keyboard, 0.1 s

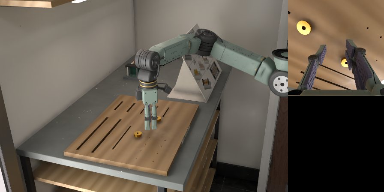R 1 630 1129, 0 100 0, 16 0 -99, 45. Base. Camera 690, -1 42 91, 100 3 0

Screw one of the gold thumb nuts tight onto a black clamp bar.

> d2 r1 w6
